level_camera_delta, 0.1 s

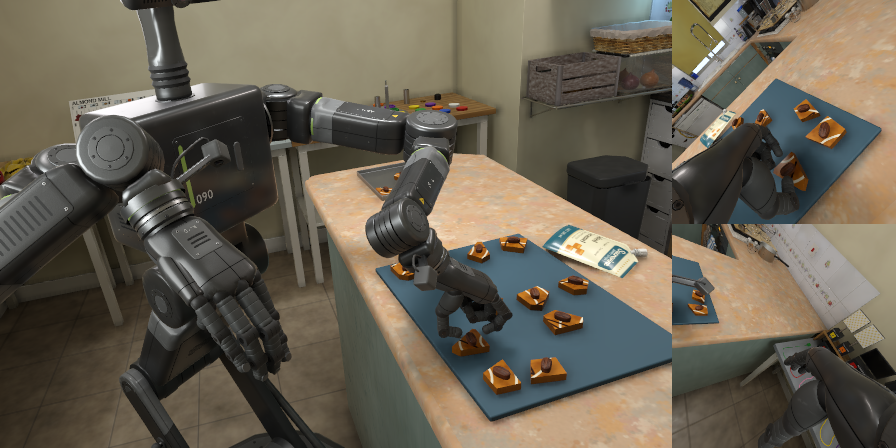R -138 327 444, 0 100 0, 79 0 -61, 96, tips 15 -12 123, 21 106 124, 4 106 125, -13 107 122, -28 104 102. L 161 516 649, 0 100 0, -100 0 -5, 18, tips 17 -24 107, 17 -70 107, 7 -44 74, -10 -40 66, -22 -39 60. Base. Camera 1458, -4 42 91, 99 10 0

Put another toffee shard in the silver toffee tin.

R500500500500500500500 L500500502500500500501t500501500i501500500m500500499r500500499l501500499 B500500500
